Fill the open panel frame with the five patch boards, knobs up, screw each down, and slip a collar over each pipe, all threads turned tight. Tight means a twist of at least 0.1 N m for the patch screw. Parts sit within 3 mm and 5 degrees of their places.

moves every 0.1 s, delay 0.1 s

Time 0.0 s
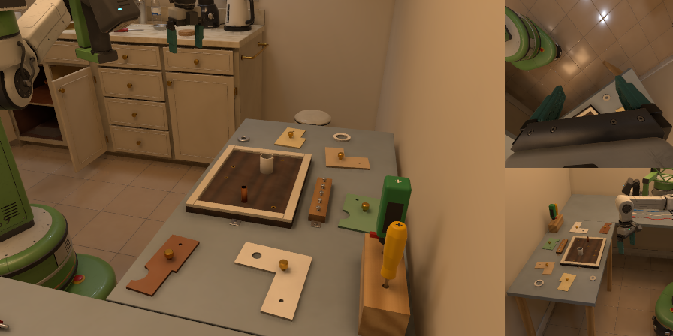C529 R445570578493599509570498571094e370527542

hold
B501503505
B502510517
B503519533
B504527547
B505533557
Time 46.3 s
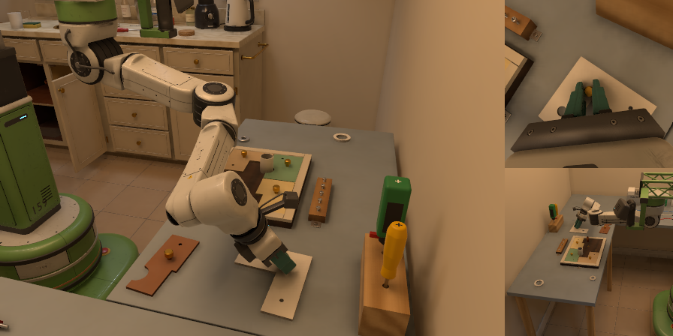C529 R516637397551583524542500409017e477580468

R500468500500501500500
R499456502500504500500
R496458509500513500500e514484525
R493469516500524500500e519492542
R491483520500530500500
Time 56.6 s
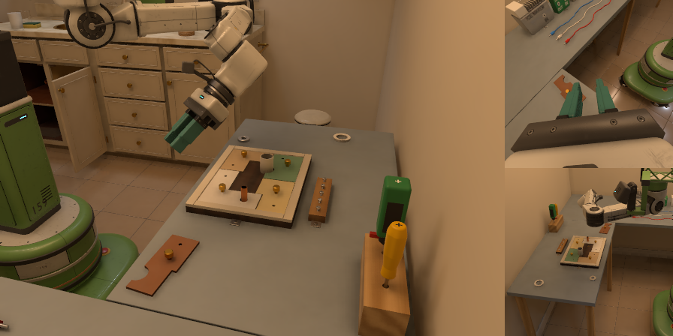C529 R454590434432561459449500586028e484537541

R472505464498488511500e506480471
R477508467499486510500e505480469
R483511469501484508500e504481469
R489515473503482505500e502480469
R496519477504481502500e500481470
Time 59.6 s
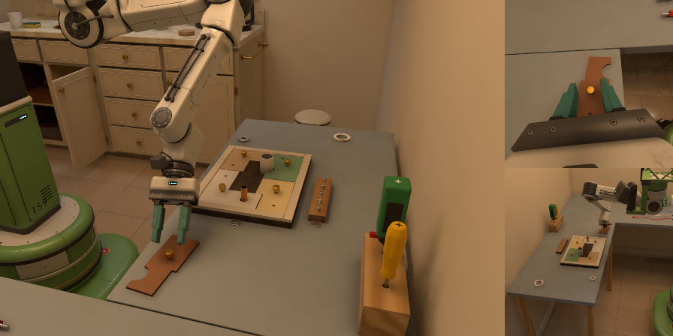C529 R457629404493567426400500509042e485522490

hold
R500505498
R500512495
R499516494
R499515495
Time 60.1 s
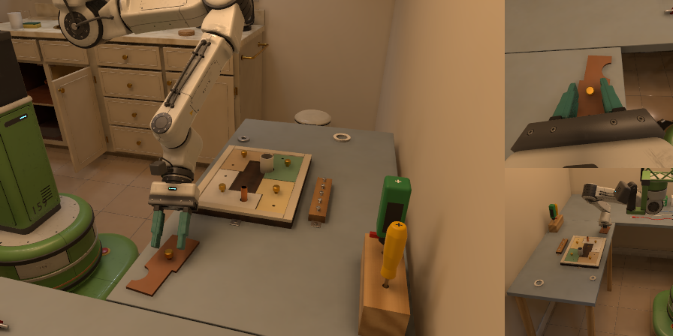C529 R456633402493567426400500509042e486524489

R499510497
hold
hold
R500499500
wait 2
R500500500500499500460
R500500500500499500460
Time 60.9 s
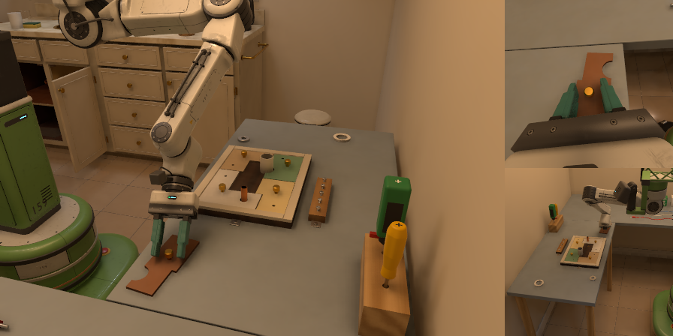C529 R456636401493567426400500509042e486529487

R500499500500500500460
R500499500
R500500500500500500460
R500500500
hold
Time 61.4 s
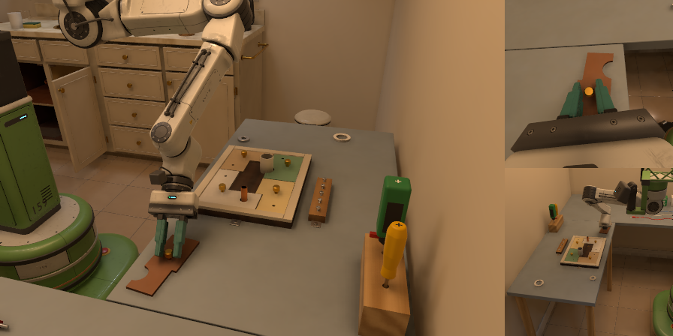C529 R456636401494567426400500508018e486529487

hold
hold
hold
R500492500
R500482500
R500468501
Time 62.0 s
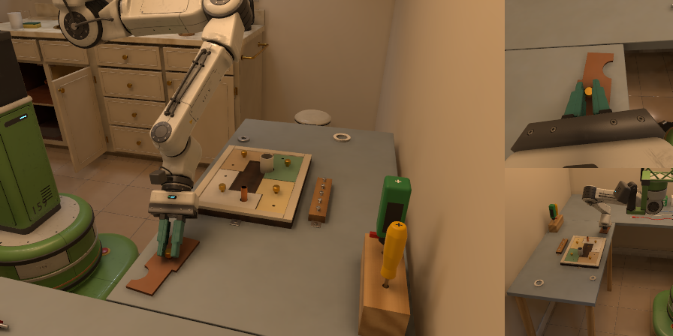C529 R456635401494567426400500508017e486528487

R502457503500497500500
R508458509500487500500
R515468517500476500500e499482520
R519483523500470500500e508510529
R520495526500468500500e510524523
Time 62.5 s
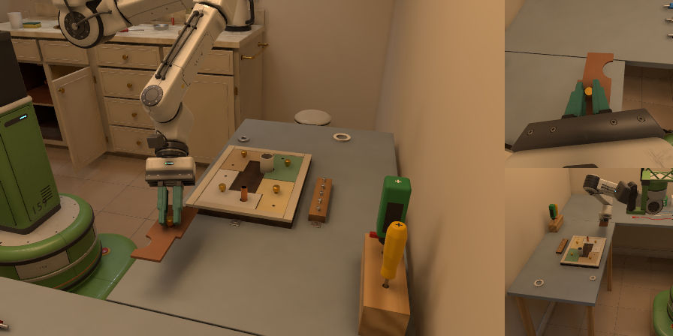C529 R460616405508567426401500489017e483511492

R520500526500467500500
R520500527500466500500
R519500528500466499500
R519500528500467499500
R518500528500467500500
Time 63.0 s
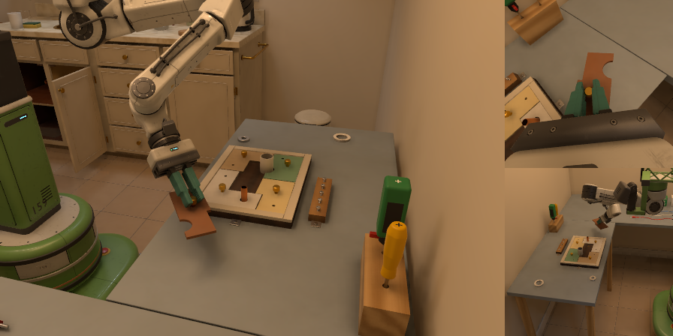C529 R470615420549567445426500433017e487522499

R518500529500466500500
R517500529500466499500e501516491
R516500530500467499500e499512489
R515500530500467499500e500512494
R515501530500466500500e500514497
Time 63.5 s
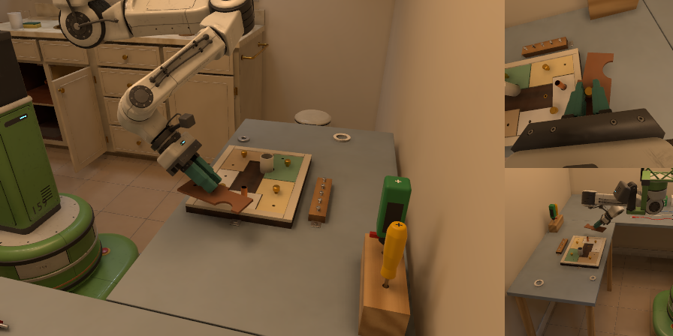C529 R480615437572567484479501402017e488531496

R514500530500466500500e499501494
R513500530500467499500e498488491
R513499530500467499500e497480490
R512499530500467500500e498486496
R511498529500467500500e499490501
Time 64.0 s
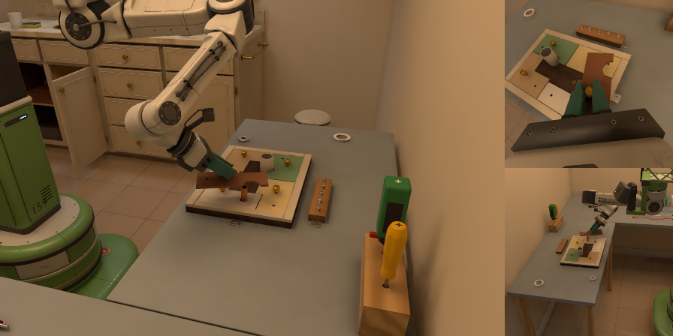C529 R488615455566567534546500411017e487529492

R510500530500467500500e501495508
R510499529500467500500e503501516
R509498528500467500500e504508520
R508499528500467500500e503504519
R508498527500468500500e502499517
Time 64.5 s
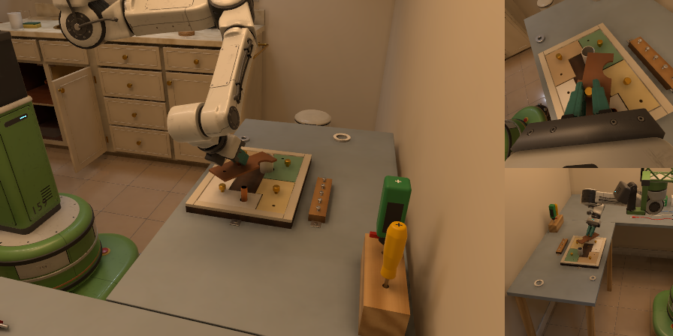C529 R493615470537567564587500450017e488529498

R508498525500469500500e502502518
R507500521500472500500e502508518
R505506514500482500500e501508512
R502509507500492500500e501510503
R500506502e501507499
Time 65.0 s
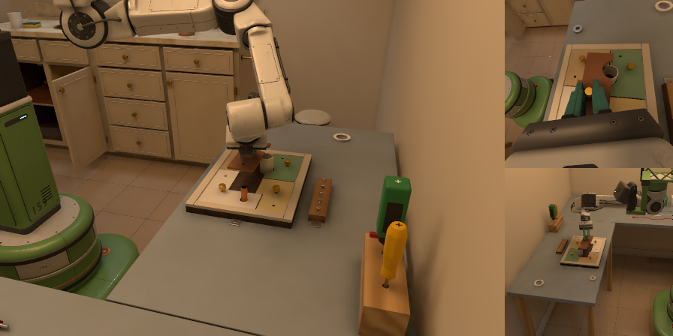C529 R497616482499567574600501501017e489532507

hold
R500500500500500499500
hold
hold
hold
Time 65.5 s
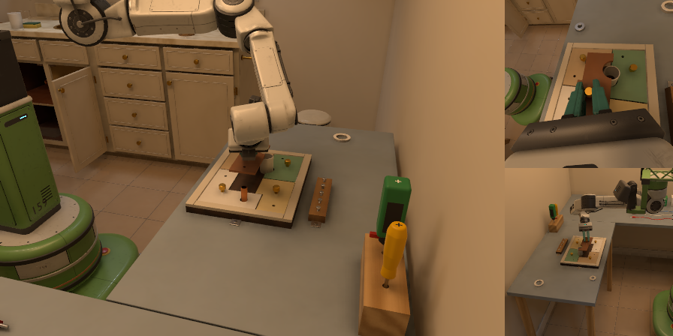C529 R497617482498567574600500502017e489533507

hold
R500506500
R500514500
R500523500
R500527500
R500523500
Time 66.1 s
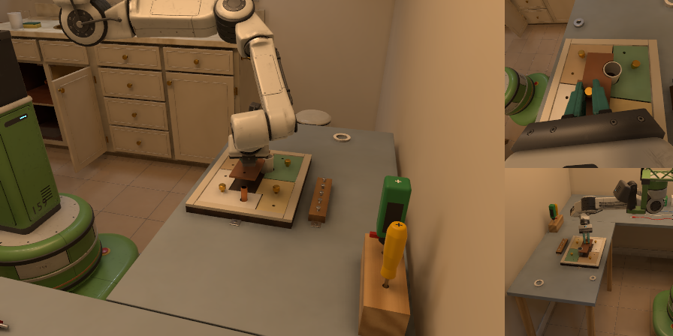C529 R497623482498567574600500502017e489537506

R500514500
R500509500500500500500
R499508500e499503497
R499506500
R500503500
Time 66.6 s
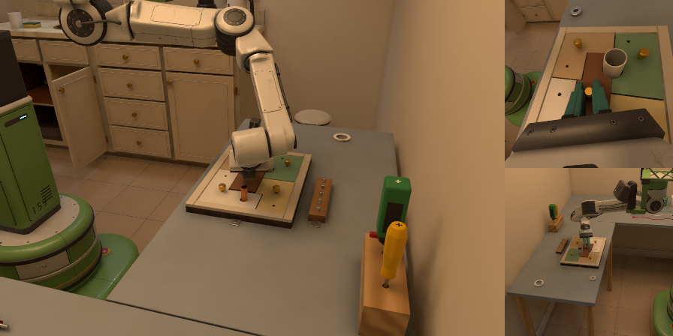C529 R497631482498567574600500502017e489543505

hold
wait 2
R500501500499500500511
R500500500
hold
hold
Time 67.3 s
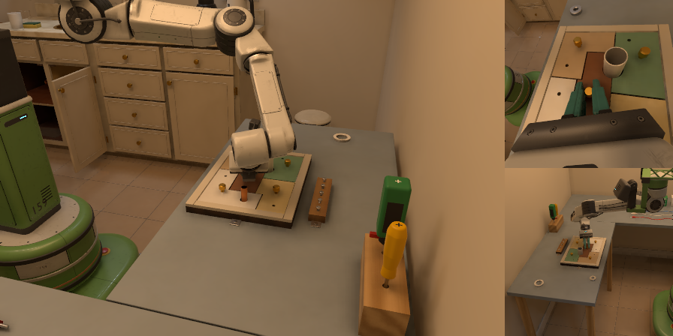C529 R497632482498567574600500502019e489543504

R500499500
hold
hold
hold
R499492498500500500494
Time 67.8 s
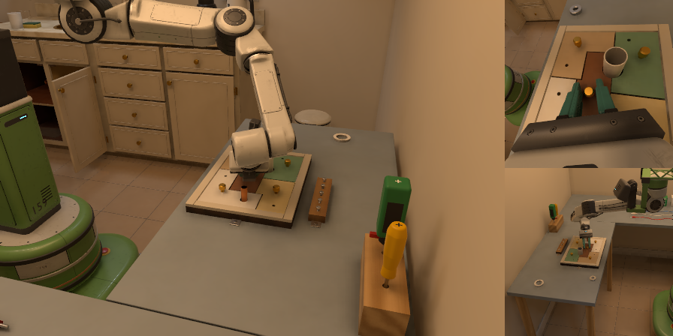C529 R497632482498567574600500502028e489543505

R500483497
R502469494
R508459492497501500500
R527467492487505501500e501470518
R548483493478508501500e499474533
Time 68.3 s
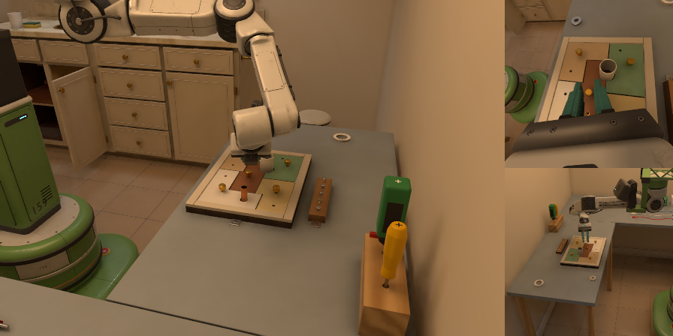C529 R502617479500573568600501499022e489532509

R561498494472509502500e498491540
R564508495470510503500e497506541
R565511496470510504500e497519535
R563513495470510504500e497529526
R556517496474509504500e497535513
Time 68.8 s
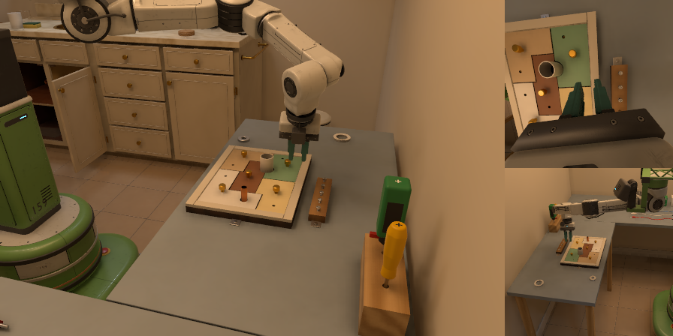C529 R536619476502598520598502481022e488536527

R545519498479507503500e499534500
R525519498487504502500
R509518499
R501512499
hold
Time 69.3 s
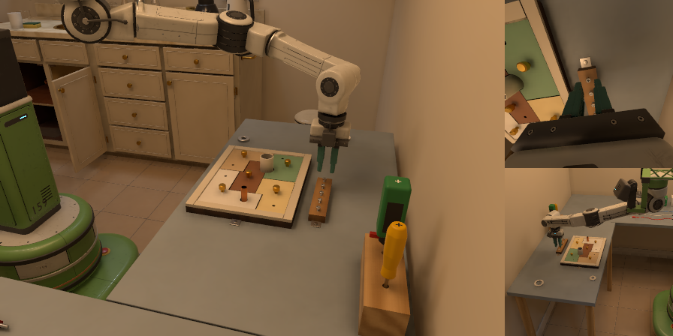C529 R548628475499600500597501474022e487548526

hold
hold
hold
R500505501
R499511501
R499515501
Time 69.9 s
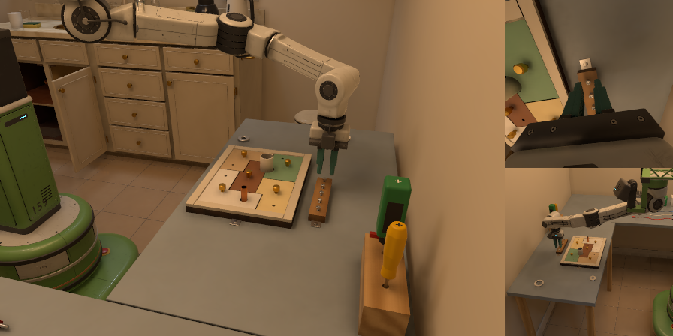C529 R548630476499600500597501474022e487549526

R499514501
R499508501
hold
R500500500
R500500500
hold
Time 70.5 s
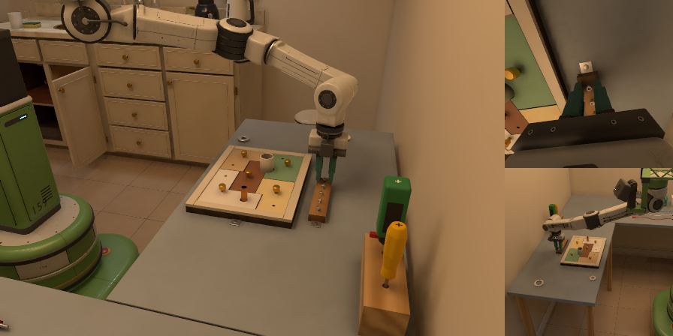C529 R548634476500600500597501474022e486552525

hold
hold
R500500500500500500478
hold
hold
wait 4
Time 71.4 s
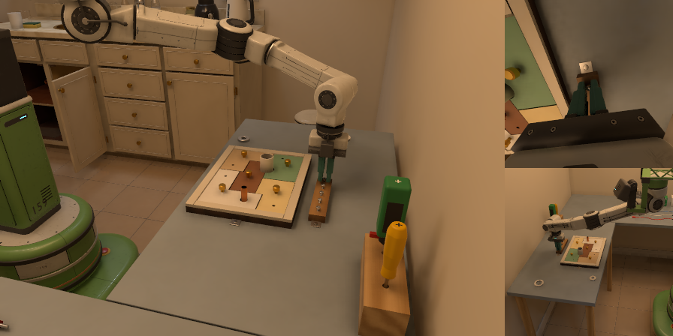C529 R548634476500600500597501474010e486552525

hold
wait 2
R500492500
R499483501
R495472506e499480517
R488466514e497475528
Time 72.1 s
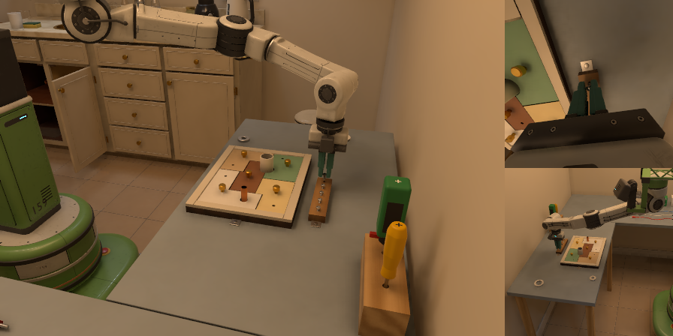C529 R547630476500600500597500474010e487550526

R475476530e489479547
R464491544
R457500551e471507567
R459501549e467517561
R467509539
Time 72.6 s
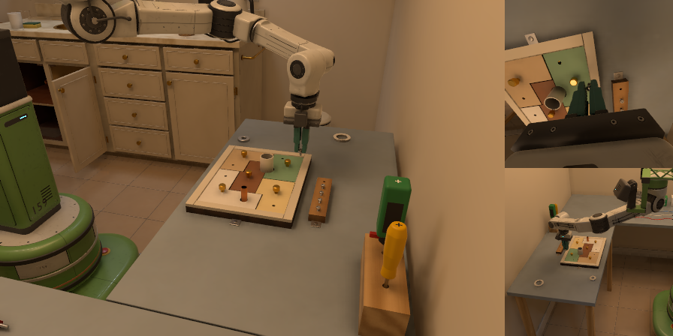C529 R529622499500600500597500474010e475545559

R475517528
R486518516
R495512506
R499506500
hold
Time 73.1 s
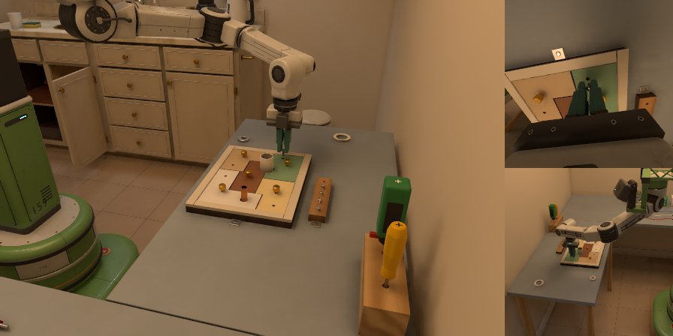C529 R522629507500600500597501474010e469549566

R500500500
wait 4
R499502501
R499504503
R499505503
R499505502
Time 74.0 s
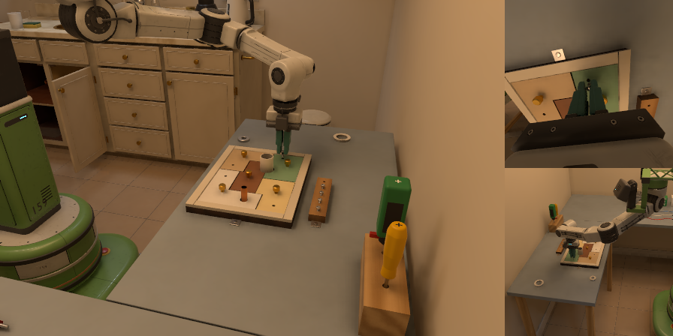C529 R522630507499600500597501474010e469550567

R500506501
R500506501
R500506500
R500506500
R500505500
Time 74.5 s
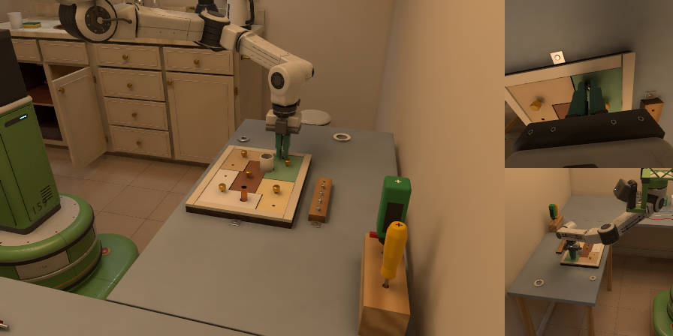C529 R522633508499600500597501474010e468552567

R500503500
hold
hold
R500500500500500500510
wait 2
R500499500
hold
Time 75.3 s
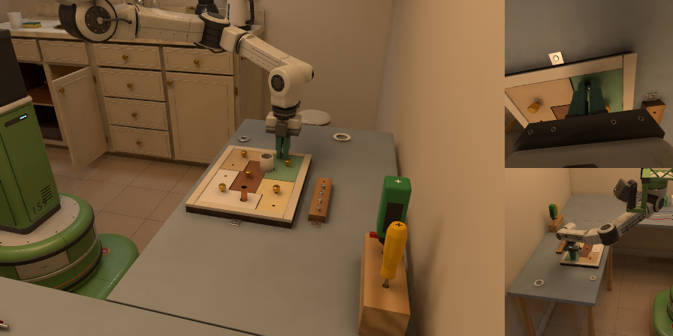C529 R522634508499600500597501474015e468553566

hold
hold
hold
R500493500
R500484500
R500475500e500484504
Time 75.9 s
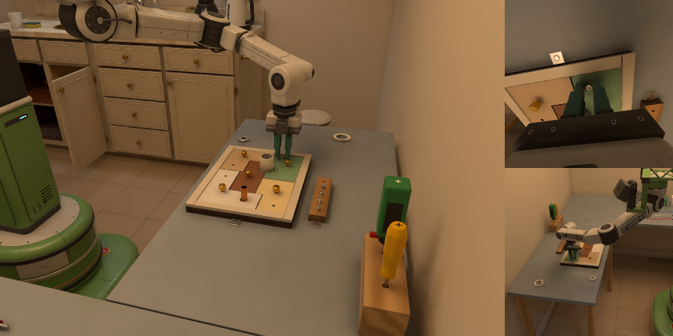C529 R522632508500600500597501474020e468552567

R499471500e498486506
R499478500e497498504
R500489500500500500500e497503503
R500496499e499504500
Re499502501
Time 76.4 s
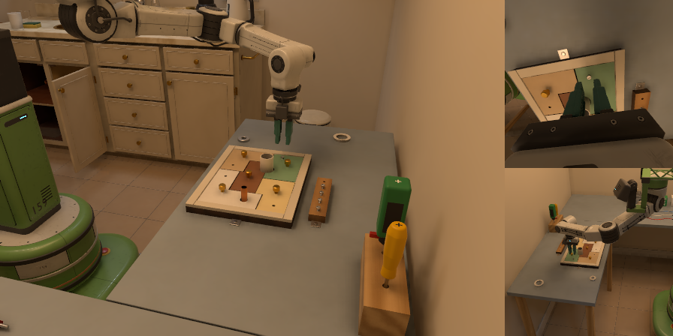C529 R522622508500600500597500474020e467549568

hold
hold
hold
R500496500e500496500
R500490500e500490500
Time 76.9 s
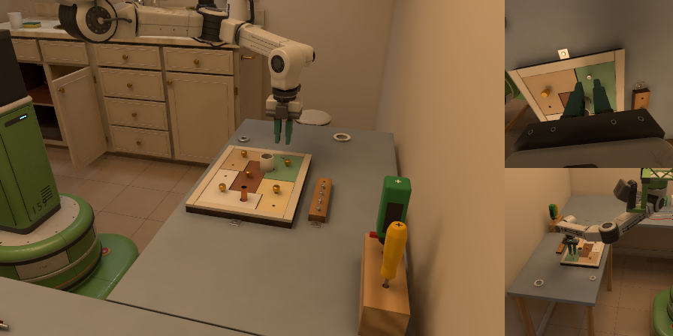C529 R522622508500600500597500474020e468549568

R500484500e499484500
R500479500e499480501
R500474500e499477501
R500474500e500476501
R500479500e500480500
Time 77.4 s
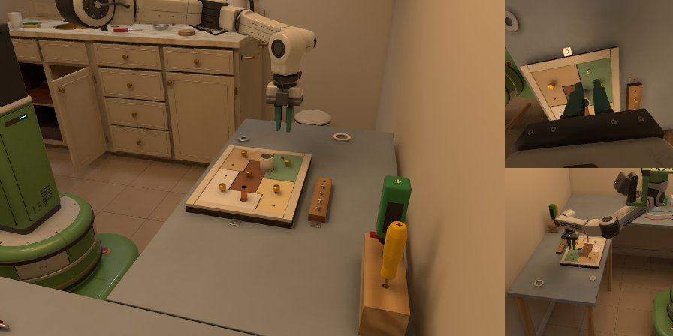C529 R522610508500600500597500474020e467540569

R499480500e499481501
R499481500e499480501
R500481500e500480500
R500480500e500480500
R500480500e500480500
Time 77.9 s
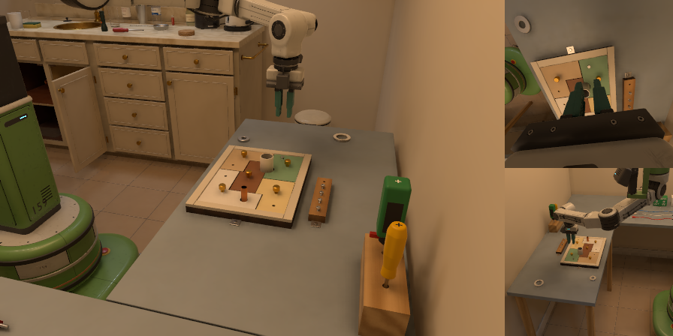C529 R522600508500600500597500474020e467529569

R500479500e499480501
R500480500e499480501
R500479500e499480501
R500480500e499480501
R500483500e500480500
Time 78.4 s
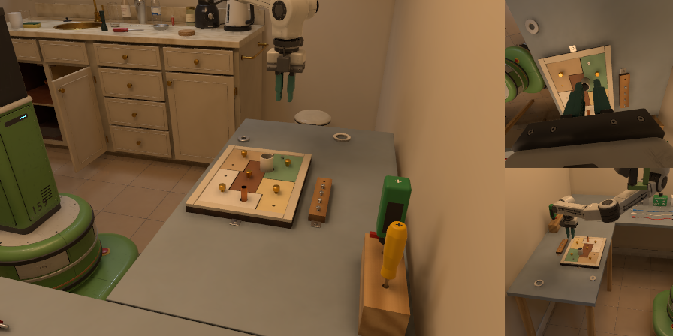C529 R522587508500600500597500474020e467516569

R499489500e500485500
hold
hold
hold
hold
